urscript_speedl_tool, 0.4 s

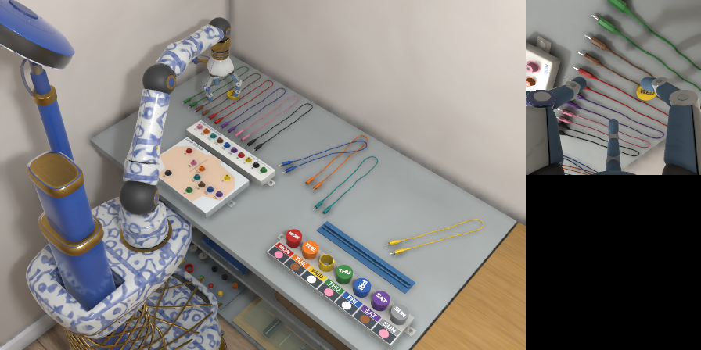R -124 1407 1741, -1 100 -1, 68 2 73, 88, tips 0 -52 147, 45 26 146, -45 26 147. Base. Camera 1487, 1 73 69, 100 -2 0

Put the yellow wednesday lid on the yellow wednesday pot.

speedl(in_tool([0.026, 0.115, 0.008, -0.01, -0.01, 0.51]), a=5)
rq_move(97)
set_thumb([0.000, 0.000, 0.000])
set_index([0.000, 0.000, 0.000])
set_middle([0.000, 0.000, 0.000])
set_base([0.000, 0.000, 0.000])
